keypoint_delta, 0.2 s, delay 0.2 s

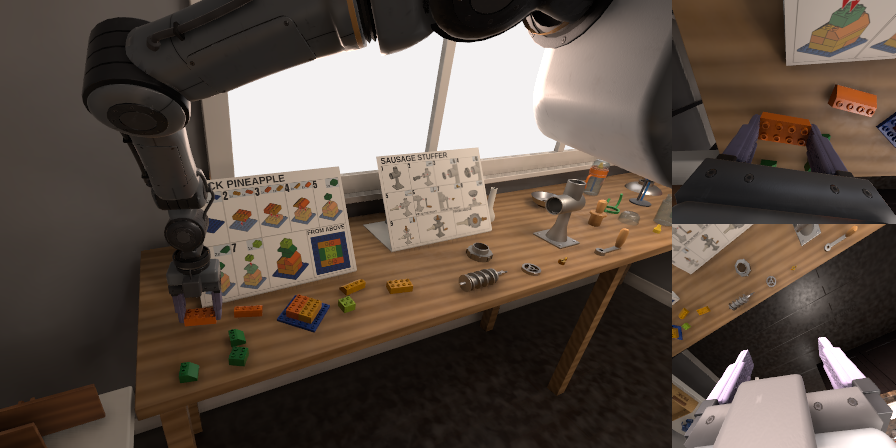R 663 50 793, 0 100 0, 100 0 9, 94. L -265 542 604, 0 100 0, 98 0 19, 62. Base. Camera 595, 2 46 89, 100 -5 0

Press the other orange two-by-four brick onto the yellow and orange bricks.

R500500500 L589495524493500480509502517 B500500500
